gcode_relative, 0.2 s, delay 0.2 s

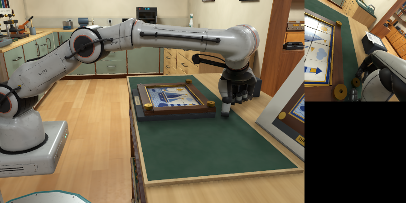R 785 -109 7, 1 0 -100, 50 87 1, 21, tips 23 37 154, 24 96 156, 9 62 105, -14 57 94, -31 56 84. Base. Camera 427 -855 346, 12 93 -36, 99 -13 1

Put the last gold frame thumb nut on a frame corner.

G91 G1 X0.0 Y0.0 Z0.0 A0.0 B0.0 C0.0 S4.7
M100 (thumb) -0.3 -2.4 -0.4
M100 (index) -0.1 -0.6 -0.4
